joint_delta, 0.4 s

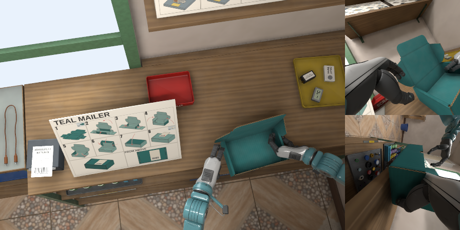R joints 47 37 -53 101 45 -27 -60, 607 -86 831, 85 9 -53, -5 99 9, 4, tips 15 39 123, 19 57 124, 5 59 124. L joints 19 18 0 128 40 -60 3, 539 165 934, 47 -44 -77, -78 20 -59, 52, tips 15 -13 124, 21 -80 125, 4 -80 125. Torso joints 229. Base. Camera 321 363 2196, 30 -4 -95, -16 -99 0

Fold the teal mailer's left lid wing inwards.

R481494498483475533486496t504528486i501484493m500493496 L490431538477363546778483t501492499i500507500m500503500 T499 B500500500
